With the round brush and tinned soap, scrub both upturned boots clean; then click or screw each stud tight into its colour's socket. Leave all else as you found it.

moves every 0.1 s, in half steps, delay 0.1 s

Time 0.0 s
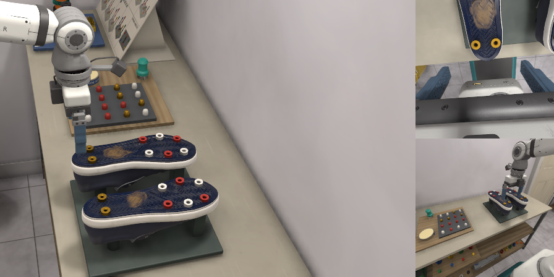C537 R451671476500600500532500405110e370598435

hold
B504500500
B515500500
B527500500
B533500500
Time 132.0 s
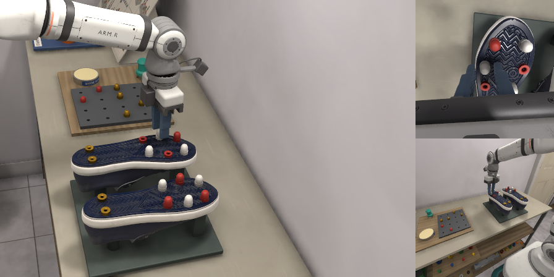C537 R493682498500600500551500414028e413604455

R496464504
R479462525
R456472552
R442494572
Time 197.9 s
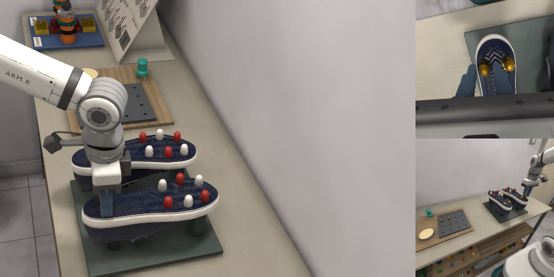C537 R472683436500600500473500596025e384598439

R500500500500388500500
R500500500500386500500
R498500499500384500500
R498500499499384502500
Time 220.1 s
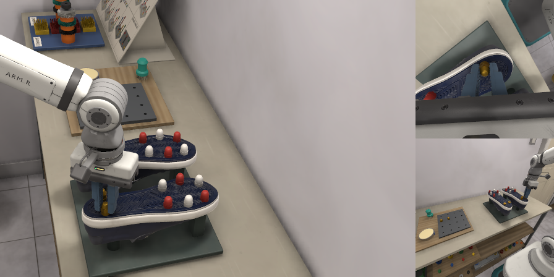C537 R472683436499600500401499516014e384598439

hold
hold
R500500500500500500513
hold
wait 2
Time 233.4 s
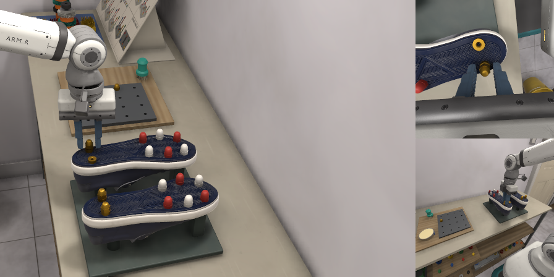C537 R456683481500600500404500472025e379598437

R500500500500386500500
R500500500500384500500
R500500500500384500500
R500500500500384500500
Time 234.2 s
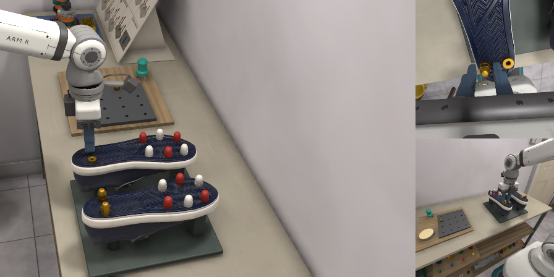C537 R456683481500600500532500405025e379598437

R500500500500384500500
R498500499500384500500
R500500500500384500500
R500500500500384500500
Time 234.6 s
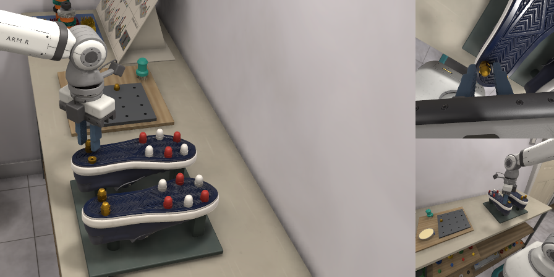C537 R456683481500600500591500457025e379598437

R500500500498384499500
R500500500498386499500
R500500500500386500500
R500498500500384500500
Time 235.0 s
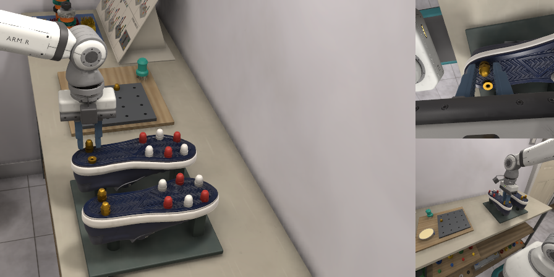C537 R456683481500600500593500536025e379598437

R500500500500384500500
R500500500500392500500
R500500500500430500500
R500500500500470500500
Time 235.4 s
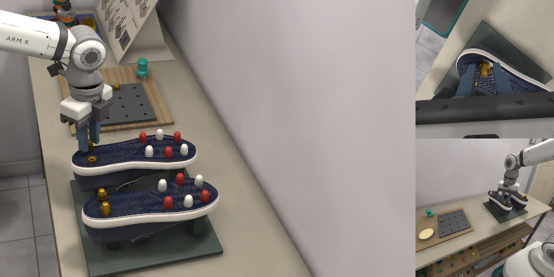C537 R456683481500600500540500592025e379598437

hold
hold
hold
R500500500500502500474
hold
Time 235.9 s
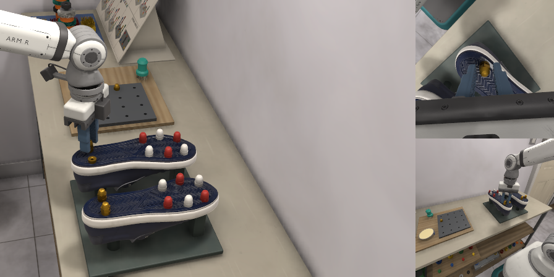C537 R456683481500600500528500596025e379598437

hold
hold
hold
hold
hold
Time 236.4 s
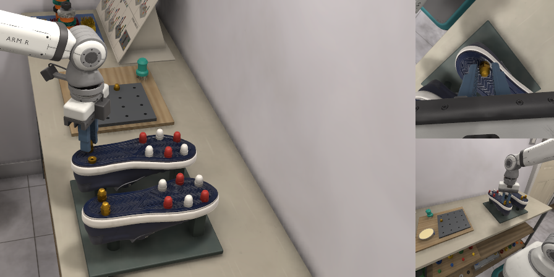C537 R456683481500600500529500596016e379598437

hold
hold
hold
R500498500500524500500
R500498500500566500500
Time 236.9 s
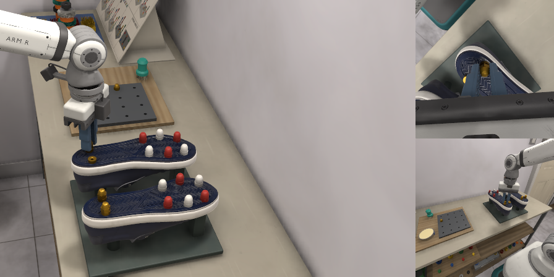C537 R456683481500600500529500596014e379598437

R500498500500600500500
R500498500500612500500
R500498500500614500500
R500498500500616500500
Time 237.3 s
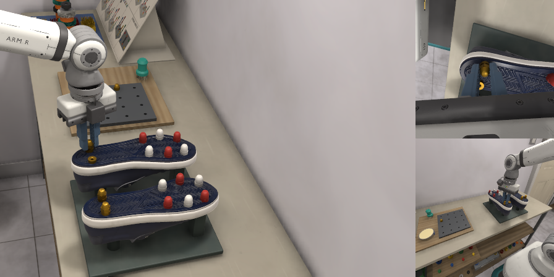C537 R456683481500600500583500556014e379598437

R500498500500616500500
R500498500500616500500
R500498500500616500500
R500498500500616500500
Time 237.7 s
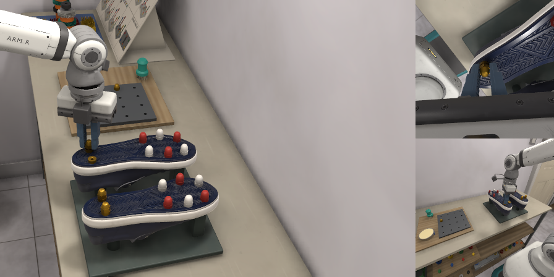C537 R456683481500600500598500479014e379598437

R500498500501616498500
R500498500501616498500
R500498500501614498500
R500498500500614500500
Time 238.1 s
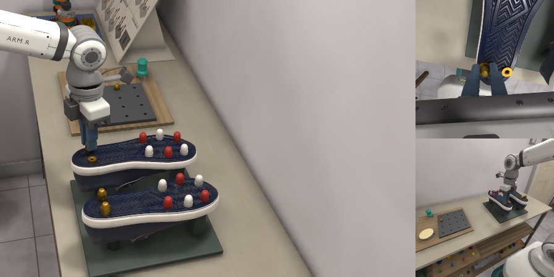C537 R456683481500600500552500415014e379598437

R500498500500616500500
R500498500501616498500
R500498500501600498500
R500498500501570498500
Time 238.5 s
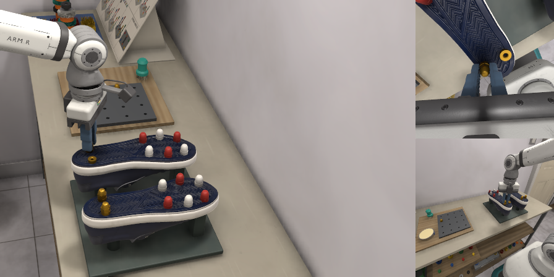C537 R456683481500600500476500403014e379598437

R500498500500548500500
R500498500500540500500
R500498500501538498500
R500498500501538498500
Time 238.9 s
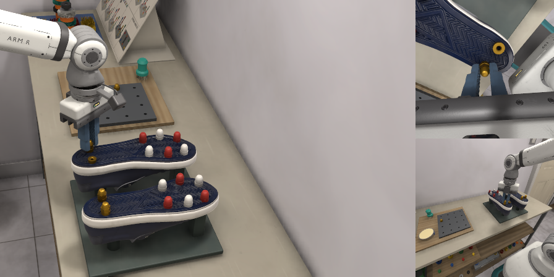C537 R456683481500600500443500418014e379598437

R500498500500554500500
R500498500500582500500
R500498500501604498500
R500498500501614498500
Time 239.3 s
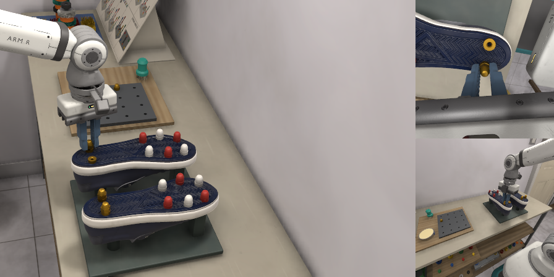C537 R456683481500600500413499451014e379598437

R500498500501616498500
R500498500501616498500
R500498500501616498500
R500498500501616498500
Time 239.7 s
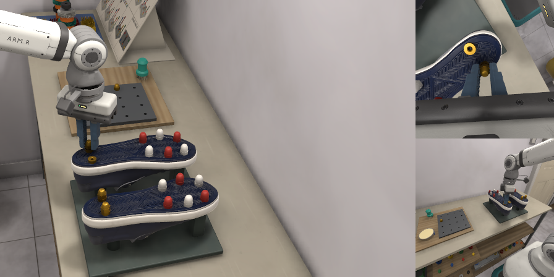C537 R456683481500600500404500529014e379598437

R500498500501590498500
R502498501501548498500
hold
hold
